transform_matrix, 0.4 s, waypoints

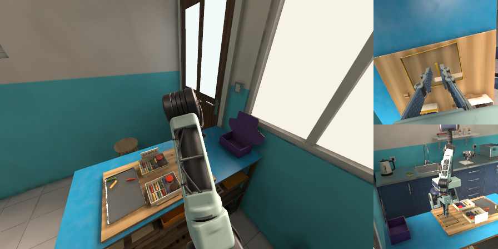R 515 -232 70, 0 1 -100, -100 -3 0, 24. Base. Camera -1 91 687, 75 -42 -51, -49 -87 0
matrix: 0.035 -0.999 -0.001 0.515 -0.999 -0.035 0.010 -0.232 -0.010 0.001 -1.000 0.070; gripper: 0.024
base: 0.000 0.000 0.000

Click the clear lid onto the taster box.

matrix: 0.042 -0.999 0.001 0.510 -0.999 -0.042 0.008 -0.226 -0.008 -0.002 -1.000 0.063
